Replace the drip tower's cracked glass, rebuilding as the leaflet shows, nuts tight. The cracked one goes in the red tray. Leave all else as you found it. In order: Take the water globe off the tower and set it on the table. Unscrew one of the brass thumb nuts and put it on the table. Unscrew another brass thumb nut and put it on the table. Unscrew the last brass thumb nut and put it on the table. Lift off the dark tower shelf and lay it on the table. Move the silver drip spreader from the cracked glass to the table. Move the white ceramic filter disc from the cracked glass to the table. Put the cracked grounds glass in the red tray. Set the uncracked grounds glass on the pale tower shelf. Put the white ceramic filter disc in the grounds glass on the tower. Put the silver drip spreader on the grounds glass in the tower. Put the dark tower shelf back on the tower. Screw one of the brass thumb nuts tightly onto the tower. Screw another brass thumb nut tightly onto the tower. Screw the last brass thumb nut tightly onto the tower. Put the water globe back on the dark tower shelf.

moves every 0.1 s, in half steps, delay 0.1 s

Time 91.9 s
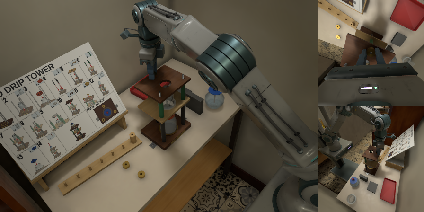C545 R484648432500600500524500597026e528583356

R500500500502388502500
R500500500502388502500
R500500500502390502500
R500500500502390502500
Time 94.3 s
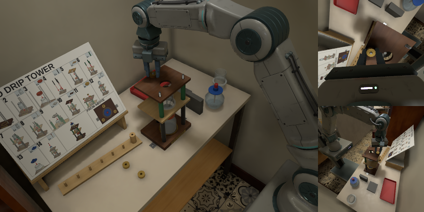C545 R484648433501600500599500486026e549577373

R496500500500388502500
R496500500498404502500
R496500500498432502500
R496500500500452502500
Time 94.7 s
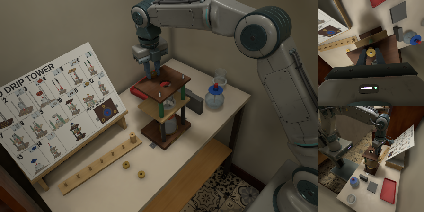C545 R484648433501600500584499555026e552578376

R496500500500460502500e513504513
R496502498498462502500e528514537
R496502498500462500500e545528561
R496500500500474502500e538526553
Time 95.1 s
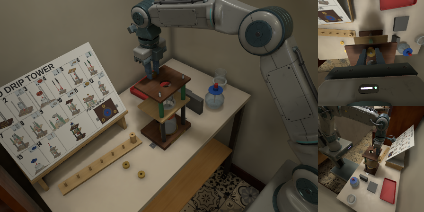C545 R484648432501600500565499576026e555579380

hold
hold
hold
R496500500500500500512
hold
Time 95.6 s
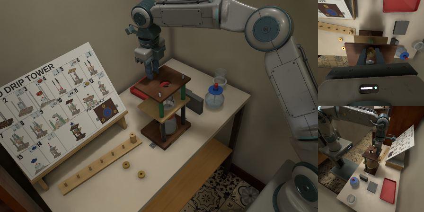C545 R484648432500600500558499581026e559582387

hold
hold
R502500500500518502500
R502500500500560500500
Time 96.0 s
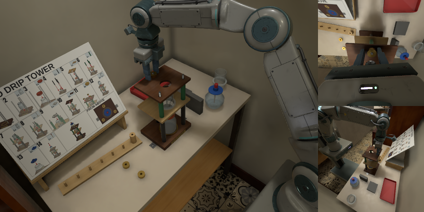C545 R484648432500600500558499582038e559583387

R502498500500598500500
R500500500500616500500
R498500500500618500500
R500500498500618500500
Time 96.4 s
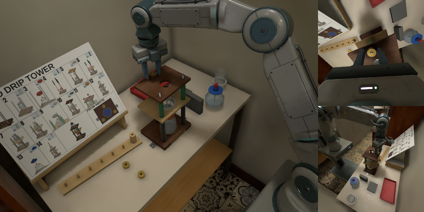C545 R484648432500600500593500537038e557581384

R500500498500618500500
R502500500500618500500
R500498500500618500500
R500500500500618500500
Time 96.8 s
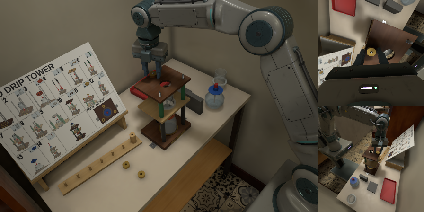C545 R484648432500600500590500456038e554579380

R500500500500618500500
R500500500498616500500
R500498500498616500500
R502498500500618498500
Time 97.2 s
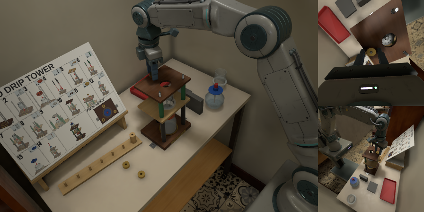C545 R484648432500600500529500404038e551578376

R500500500500618498500
R500500500500618500500
R500500500500618500500
R502500500500618500500
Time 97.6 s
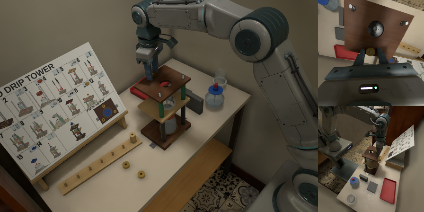C545 R484648432500600500449500414038e548577372

R500500500498618500500
R500500500498618500500
R500500500500618498500
R500500498500616498500
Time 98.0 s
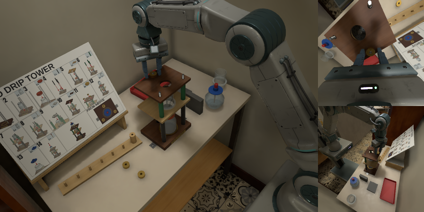C545 R484648432500600500405499470038e545577369

R500500500500616500500
R502500500500618500500
R502500500498618498500
R500500500498618498500
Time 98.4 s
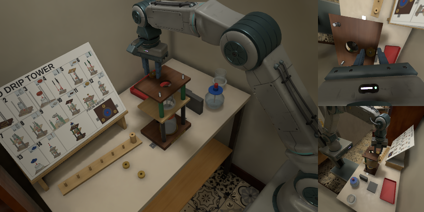C545 R484648432500600500419500558038e542577366

R500500500500618500500
R500498500500618500500
R500498500500618500500
R500500502500618498500
